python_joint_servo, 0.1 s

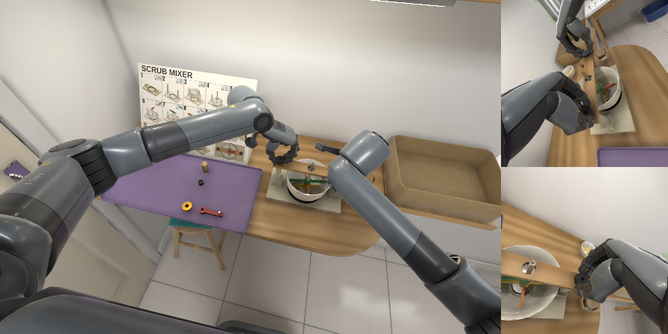R joints 23 33 -40 104 5 -85 70, 584 -169 151, 0 0 -100, 93 -37 0, 21, tips 16 28 123, 25 66 125, 6 65 125, -13 41 58. L joints 50 38 -57 90 74 -55 -21, 593 20 151, -1 2 -100, -32 95 2, 20, tips 17 -29 123, 25 -65 124, 6 -66 124, -13 -42 60. Torso joints 807. Base. Head 11 53. Camera 122 15 714, 59 12 -80, 20 -98 0
right.servo_j([0.393, 0.569, -0.704, 1.821, 0.092, -1.478, 1.215])
right.gripper.move(0.021)
right.move_thumb(0.016, 0.028, 0.123)
right.move_index(0.025, 0.066, 0.125)
right.move_middle(0.006, 0.065, 0.125)
right.move_ring(-0.013, 0.041, 0.058)
left.servo_j([0.870, 0.664, -0.995, 1.565, 1.296, -0.958, -0.363])
left.gripper.move(0.020)
left.move_thumb(0.017, -0.029, 0.123)
left.move_index(0.025, -0.065, 0.124)
left.move_middle(0.006, -0.066, 0.124)
left.move_ring(-0.013, -0.042, 0.060)
torso.move(0.807)
base.move(0.000, 0.000, 0.000)
head.move(0.200, 0.920)

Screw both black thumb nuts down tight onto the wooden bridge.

right.servo_j([0.432, 0.449, -0.701, 1.726, -0.023, -1.666, 1.426])
right.gripper.move(0.007)
right.move_thumb(0.018, 0.029, 0.123)
right.move_index(0.025, 0.064, 0.124)
right.move_middle(0.006, 0.064, 0.124)
right.move_ring(-0.013, 0.042, 0.059)
left.servo_j([0.944, 0.593, -0.971, 1.381, 1.555, -1.098, -0.804])
left.gripper.move(0.005)
left.move_thumb(0.017, -0.035, 0.122)
left.move_index(0.025, -0.062, 0.124)
left.move_middle(0.006, -0.064, 0.123)
left.move_ring(-0.013, -0.042, 0.059)
head.move(0.197, 0.919)
